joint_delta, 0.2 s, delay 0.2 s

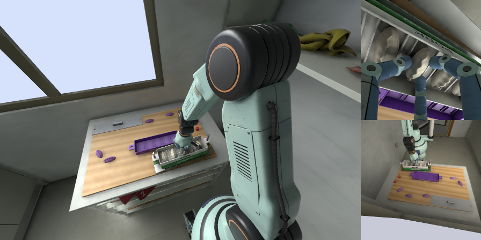R joints -6 23 128 13 25 -97, 358 68 906, -4 10 -99, -3 99 10, 29, tips 0 -23 146, 19 11 146, -20 11 146. Torso joints 302. Base. Camera 44 185 1552, 62 -21 -76, -32 -95 0

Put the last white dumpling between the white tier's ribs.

R500494500497506503502t500499500i501499500m500500500 B500500500
